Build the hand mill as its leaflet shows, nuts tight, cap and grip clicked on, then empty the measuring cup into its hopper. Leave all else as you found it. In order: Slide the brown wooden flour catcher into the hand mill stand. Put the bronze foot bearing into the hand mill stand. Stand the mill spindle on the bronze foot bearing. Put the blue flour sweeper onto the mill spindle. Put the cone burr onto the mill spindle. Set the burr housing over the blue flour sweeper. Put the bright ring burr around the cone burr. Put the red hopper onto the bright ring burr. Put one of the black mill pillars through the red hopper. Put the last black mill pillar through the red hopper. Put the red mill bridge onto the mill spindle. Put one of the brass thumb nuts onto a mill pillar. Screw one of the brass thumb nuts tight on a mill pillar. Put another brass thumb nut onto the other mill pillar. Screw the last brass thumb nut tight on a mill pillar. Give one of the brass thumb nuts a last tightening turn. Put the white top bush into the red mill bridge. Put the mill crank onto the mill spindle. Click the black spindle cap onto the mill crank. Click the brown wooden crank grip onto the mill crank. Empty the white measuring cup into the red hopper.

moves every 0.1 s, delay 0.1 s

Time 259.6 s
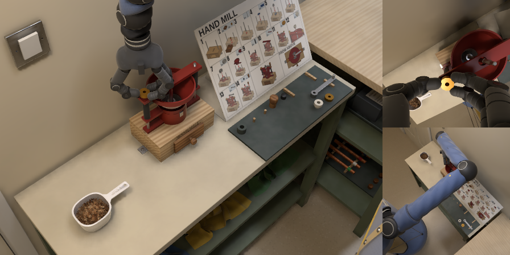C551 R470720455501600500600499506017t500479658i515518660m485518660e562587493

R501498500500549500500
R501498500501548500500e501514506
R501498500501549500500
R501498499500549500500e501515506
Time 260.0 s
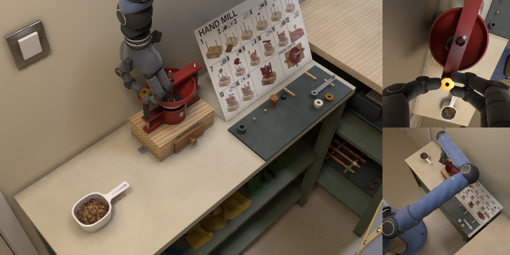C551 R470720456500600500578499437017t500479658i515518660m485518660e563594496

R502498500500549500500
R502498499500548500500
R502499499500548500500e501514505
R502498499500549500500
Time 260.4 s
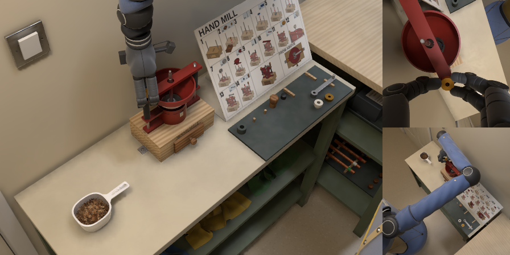C551 R470720456501600500516500401016t500479658i515518660m485518660e564600499

R502498499501549500500
R502499499501548500500e501513504
R501498498500534501500
R501498498500514500500
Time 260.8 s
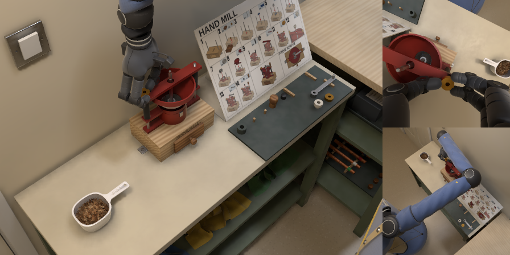C551 R471720456501600500446500416016t500480658i515518660m485518660e565605501

R501498499500503500500
hold
Rt500506497i500494497m500493497
R501498499500499500500t500503499i500497499m500497499e499498499
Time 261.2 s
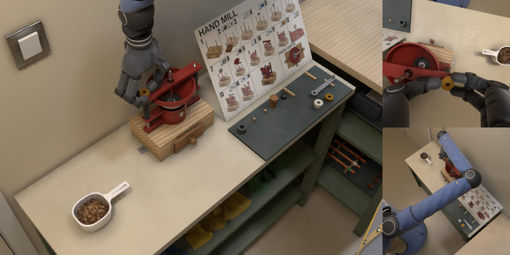C551 R471720456500600500435500424016t500480658i515518660m485518660e565606501

R501498499500498500500t500499500i500501500m500501500e498493497
R501498499500496500500t500498500i500502500m500502500e498494497
R501499499500494500500t500497500i500503500m500502500
R500499499500489500500t500496500i500503500m500503500
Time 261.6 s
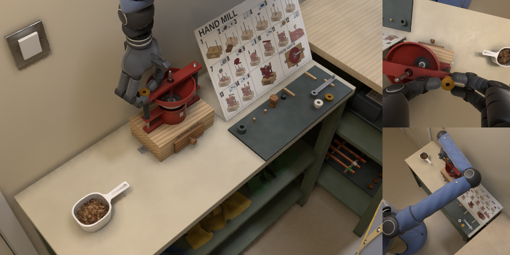C551 R471720456500600500437500422020t500478659i515520660m485520661e565603501

R500498499500482500500i500503500
R500498498500471500500m500503500
R500499498500459500500m500501500e497490495
R499499498500453500500
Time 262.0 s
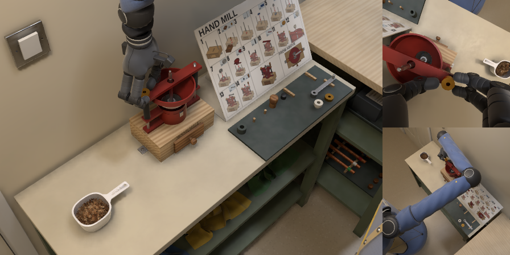C551 R471720456501600500461500408026t500475659i515523660m485523661e565602500

R499498498500451500500m500500499
R499498498500451500500e497488494
R500499499501450500500
R499498498500450500500
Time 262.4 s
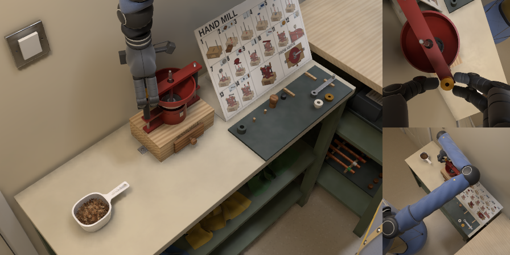C551 R470720456501600500532499405027t500474659i515524660m485524660e564596497

R500498498500451500500e497487493
R499498498500451500500
R500498497500451500500
R500499497500451500500e497487492
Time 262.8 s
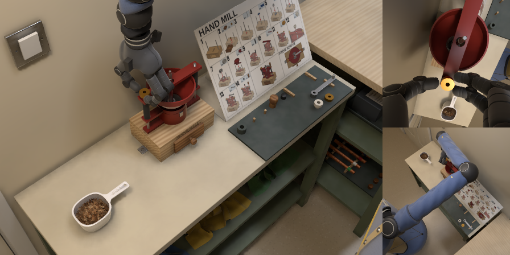C551 R470720456501600500588499452027t500474659i515524660m485524660e562589494

R500498498500451500500
R501498498500450500500
R501498498500450500500e497486491
R501498498500450500500
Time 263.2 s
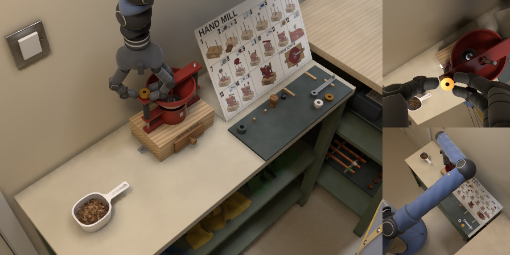C551 R470720455501600500597499524027t500474659i515524660m485524660e561583490

R500498497500450500500e495484488
R501499497500449500500
R501498498500448500500
R502498499500448500500e496485487
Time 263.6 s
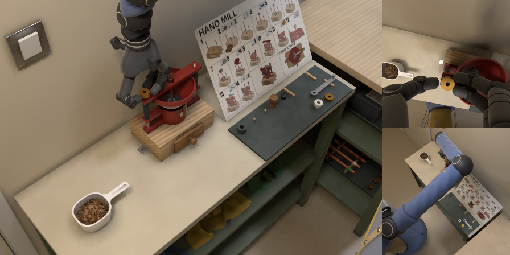C551 R470720455501600500554500584027t500474659i515524660m485524660e559575485

R502498499500449500500
R502498499500457500500
R501498499500476500500
R500499499
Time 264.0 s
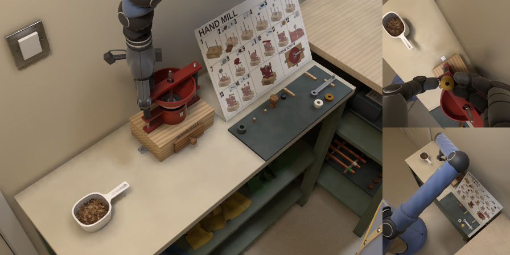C551 R471720455500600500484500599027t500474659i515524660m485524660e558568479

hold
hold
R500498498500502500500t500505500i500495500m500495500
R501498498e500509506
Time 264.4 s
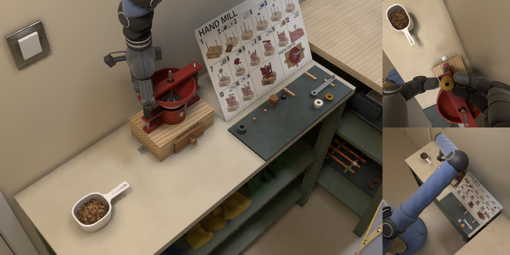C551 R471720455500600500477500597027t500474659i515524660m485524660e558568479

R501498499500503500500t500505500i500495500m500495500e501510507
R501499499500505500500t500499500i500494500m500501500
R500499499500507500500t500501498i500498498m500499499
R500499498500509500500t500505497i500496498m500496498
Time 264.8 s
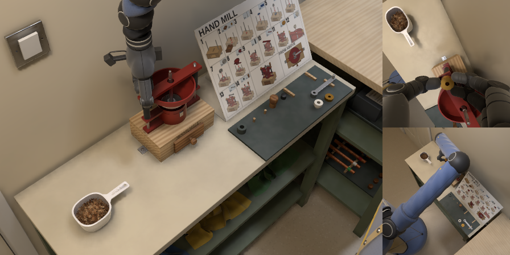C551 R471720455500600500482500598019t500478659i515519661m485520660e559569481

R500499498501514500500t500507496i500496497m500494497
R500498499501521500500t500504498i500497498m500496498
R500498499500533500500t500505498i500496498m500495499
R500498499500544500500t500506498i500495498
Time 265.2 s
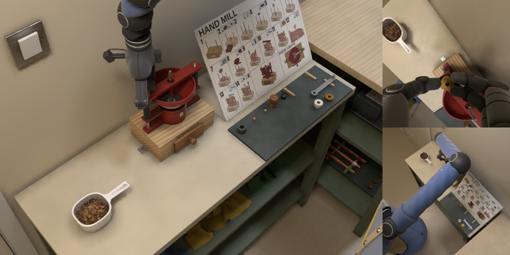C551 R470720455500600500504500600017t500479658i515518660m485519659e559572482

R500498499500550500500t500507497m500494498e502518513
R500499499500551501500t500508496i500494497m500494497
R500498499500551501500
R500498499500551500500i500493497m500493497e501519510
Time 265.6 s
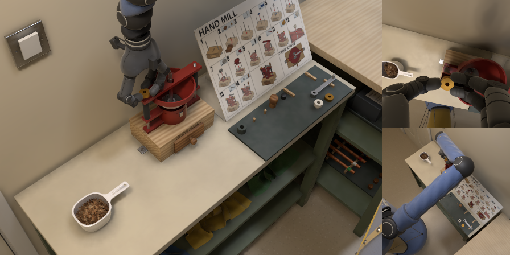C551 R470720455500600500568500574017t500479658i515518660m485518660e561579488

R500498500500551500500
R500498499501551500500
R500498499501551500500e500518508
R500498499500550500500
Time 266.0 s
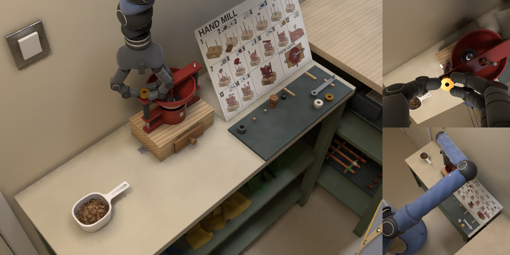C551 R470720456500600500600500506016t500479658i515517660m485518660e562586493

R501498499500549500500e501517508
R501498500500548500500
R501498499500548500500e501514506
R501498499501549500500
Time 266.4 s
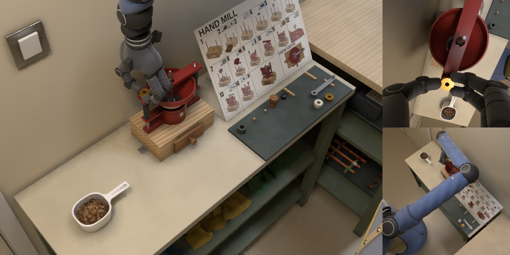C551 R470720456500600499578499437016t500479658i515517660m485518660e563593496

R501498499501549500500
R501498499500549500500
R501498499500549500500e502514506
R501498499500549500500
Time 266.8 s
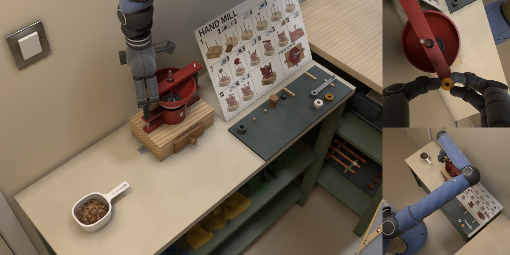C551 R471720456501600500516500401016t500479658i515517660m485518660e564599499

R501498499501548500500
R501498499500548500500e501513504
R501498499500534500500
R501498499500515500500
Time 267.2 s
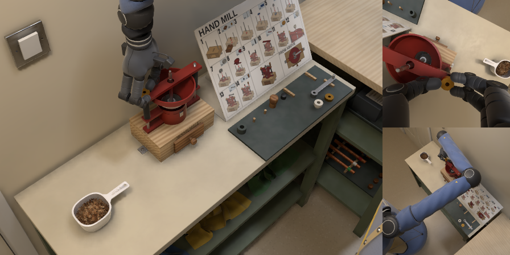C551 R471720456501600500446500416016t500479658i515517660m485518660e565604501

hold
hold
R501498499500498500500t500507497i500495498e499495498
R501498499500497500500t500503499i500498499m500497499e499491497
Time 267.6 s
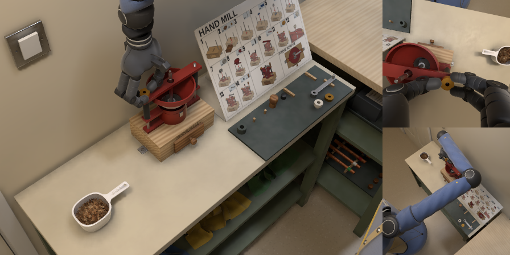C551 R471720456501600500435500424016t500479658i515517660m485518660e565605501

R500498499500495500500t500499500i500501500m500501500e498490496
R500498499500492500500t500498500i500501500m500502500e498490496
R500499499500487500500t500497500i500502500m500503500
R500499499500480500500t500496500i500503500m500504500
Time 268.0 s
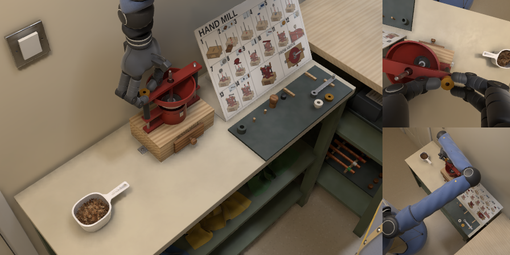C551 R471720456501600500441500420019t500477658i515519660m485519660e565600499

R500499499500467500500e498492496
R500498499500456500500t500499499i500502499
R500498499501454500500
R499498498500456500500i500502500e497489494
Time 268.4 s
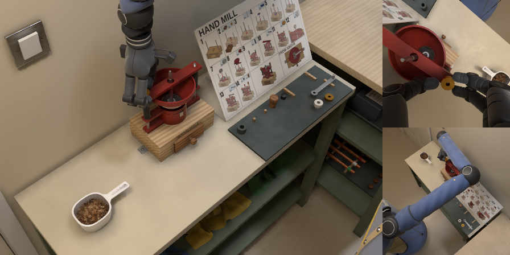C551 R471720456501600500483500401026t500474658i515522660m485523660e564596498

R500498498500457500500t500500501e497495496
R499498498500455500500
R500499499500452500500m500501500
R500498498500451500500
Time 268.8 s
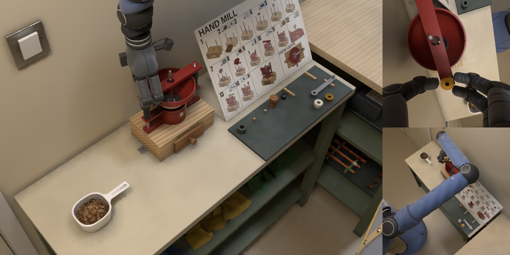C551 R470720456501600500548500412027t500474658i515524660m485523660e563592496

R500498497500451500500e496487492
R500499497500451500500
R499498498500451500500
R500499498500451500500e496486490
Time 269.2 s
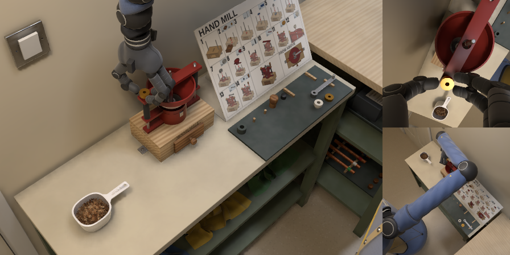C551 R470720456501600500594499467027t500474659i515524660m485524660e562586493

R501498498500451500500
R501498497500451500500
R501498498500450500500
R501498498500449500500e495484487
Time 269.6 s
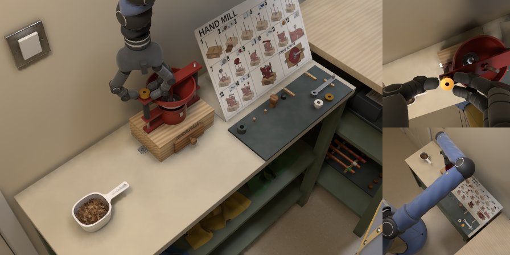C551 R470720455501600500592499539027t500474659i515524660m485524660e561580488

R501498498500449500500
R501498498500449500500
R502499498500448500500
R502498499500448500500e495484485
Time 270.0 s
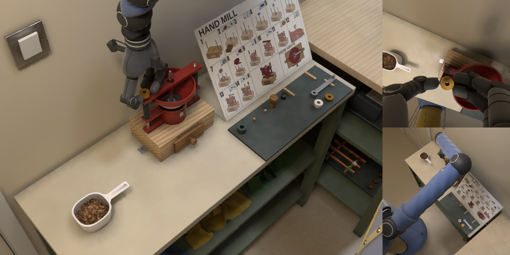C551 R470720455501600500538500592027t500474659i515524660m485524660e559572482

R501498499500455500500
R500498498500474500500
hold
hold
